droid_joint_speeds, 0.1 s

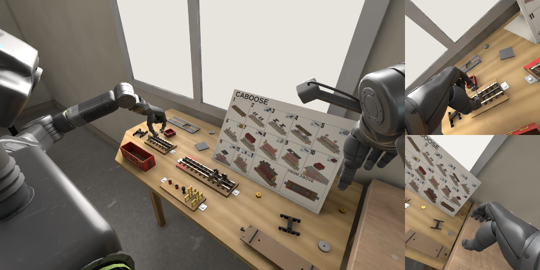R joints 111 70 -71 111 84 -93 40, 442 -330 298, 0 0 -100, 100 0 0, 62, tips 15 9 124, 21 85 126, 4 86 125, -12 86 122, -28 88 109. L joints 54 64 -40 108 57 -76 34, 511 346 91, 0 0 -100, -100 1 0, 21, tips 15 -21 124, 16 -70 125, 7 -45 63, -10 -42 56, -22 -41 51. Torso joints 263. Base. Camera 53 -312 586, 62 54 -56, 64 -77 -3

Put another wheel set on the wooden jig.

[0.00, 0.00, 0.00, 0.00, 0.00, 0.00, 0.00, 0.36, 0.000, 0.000, 0.000, 0.000, 0.000, 0.000, 0.000, 0.000, 0.000, 0.000, 0.000, 0.000, 0.000, 0.000, 0.000, 0.21, -0.48, -0.15, 0.29, -0.32, -0.51, 0.48, 0.94, 0.000, 0.000, 0.000, 0.000, 0.000, 0.000, 0.000, 0.000, 0.000, 0.000, 0.000, 0.000, 0.000, 0.000, 0.000, 0.000, 0.000, 0.000, 0.00]
